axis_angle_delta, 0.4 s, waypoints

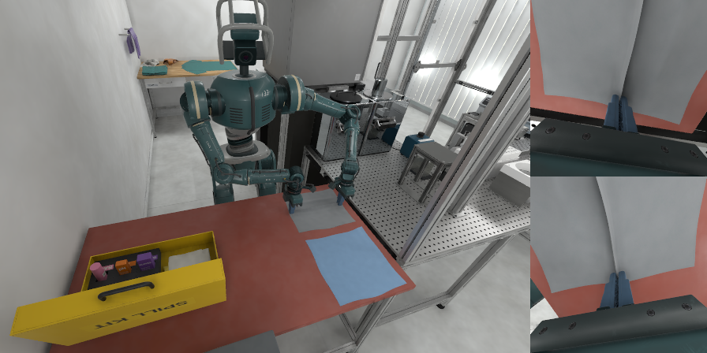R 337 136 14, 1 1 -100, 100 -7 1, 3. L 357 390 14, 1 0 -100, -100 7 -2, 3. Base. Camera 1076 -289 843, -75 29 -60, 33 94 4

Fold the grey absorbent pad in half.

right position: 0.0 0.0 0.3; rotation: -0.90 0.42 -0.13 0.5; gripper: 0.4
left position: 0.0 0.0 0.4; rotation: -0.38 0.90 -0.20 0.1; gripper: 0.5
base: 0.0 0.0 0.0
